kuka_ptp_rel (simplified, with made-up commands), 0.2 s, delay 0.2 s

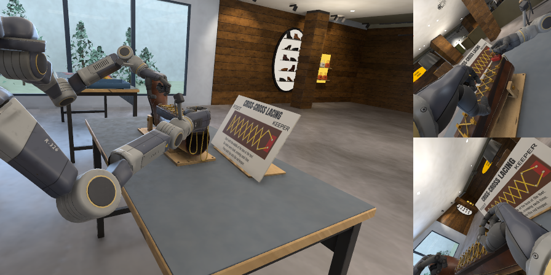R joints -4 45 -48 65 45 0 81, 614 201 212, 10 99 13, 99 -11 1, 0, tips 18 39 106, 19 54 109, 6 45 62, -10 43 56, -22 41 51. L joints 77 67 -54 86 98 -76 -39, 513 375 217, 27 -21 -94, -74 58 -34, 22, tips 17 -21 106, 17 -72 108, 6 -44 75, -10 -40 66, -22 -39 59. Torso joints 519. Base. Camera 338 -706 391, 33 90 -29, 95 -32 8

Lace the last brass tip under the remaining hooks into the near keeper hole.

R: PTP_REL {A1 0.03, A2 0.06, A3 -0.01, A4 0.01, A5 0.03, A6 -0.05, A7 0.02}
R: GRIP(0.5)
L: GRIP(21.8)
